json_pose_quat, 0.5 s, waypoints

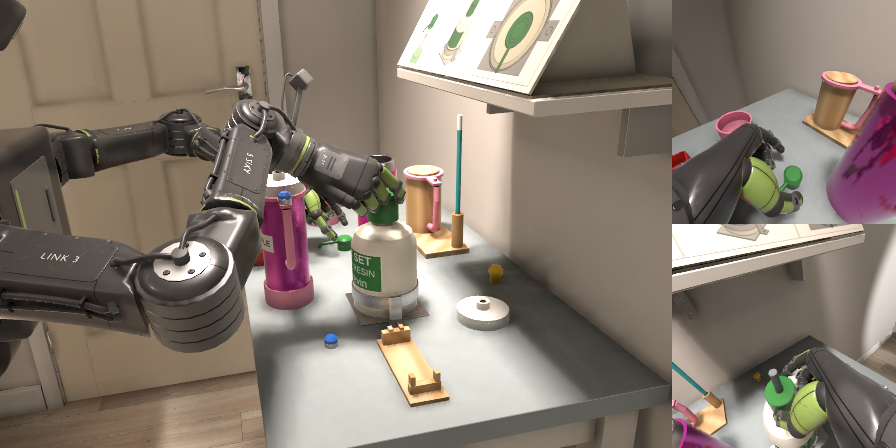R 599 -65 185, 56 48 -68, 65 -76 -1, 23, tips 7 21 123, 20 75 126, 6 43 65, -10 41 58, -21 40 52. L 579 199 45, 54 -28 -79, -47 -88 -1, 40, tips 14 -9 124, 15 -85 125, 6 -43 74, -10 -40 66, -21 -39 60. Base. Camera 382 -857 446, 17 92 -34, 98 -20 -5
{"right": {"position": [0.599, -0.065, 0.185], "rotation": [0.141, -0.860, -0.316, -0.375], "gripper": 0.023, "thumb": [0.007, 0.021, 0.123], "index": [0.020, 0.075, 0.126], "middle": [0.006, 0.043, 0.065], "ring": [-0.010, 0.041, 0.058], "little": [-0.021, 0.040, 0.052]}, "left": {"position": [0.579, 0.199, 0.045], "rotation": [0.074, 0.919, -0.229, 0.314], "gripper": 0.040, "thumb": [0.014, -0.009, 0.124], "index": [0.015, -0.085, 0.125], "middle": [0.006, -0.043, 0.074], "ring": [-0.010, -0.040, 0.066], "little": [-0.021, -0.039, 0.060]}, "base": [0.000, 0.000, 0.000]}

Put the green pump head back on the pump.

{"right": {"position": [0.599, -0.066, 0.185], "rotation": [0.136, -0.861, -0.314, -0.375], "gripper": 0.011, "thumb": [0.007, 0.020, 0.123], "index": [0.020, 0.076, 0.126], "middle": [0.006, 0.043, 0.064], "ring": [-0.009, 0.041, 0.056], "little": [-0.022, 0.040, 0.052]}, "left": {"position": [0.581, 0.196, 0.036], "rotation": [0.072, 0.920, -0.223, 0.314], "gripper": 0.031, "thumb": [0.014, -0.015, 0.124], "index": [0.015, -0.078, 0.125], "little": [-0.020, -0.039, 0.059]}}
